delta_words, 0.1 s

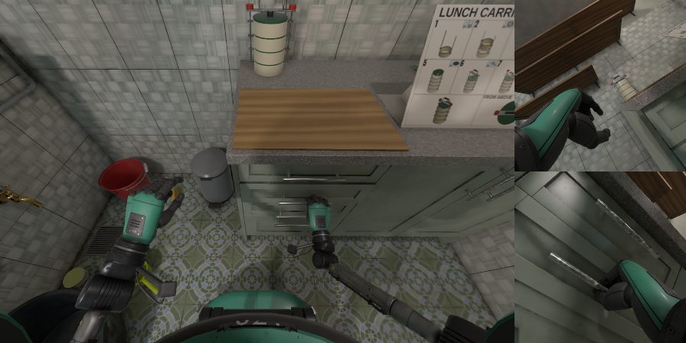R 198 647 357, 0 53 85, 0 -85 53, 0, tips 14 45 122, 21 50 125, 4 47 123, -11 44 119, -27 55 109. L -187 381 241, 24 46 85, -11 89 -45, 17, tips 15 -24 124, 15 -69 126, 7 -43 74, -10 -40 66, -22 -39 60. Base. Head 0 45. Camera 1288, 0 79 61, 100 0 0

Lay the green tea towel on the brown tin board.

R left 1 up 2 near 2 tipaway 0t502507497i500494498m500499500r500500500l500500500 L near 1 tipaway 0 close 1t500500500i499500500m500500500r500500499l500500500 B500500500
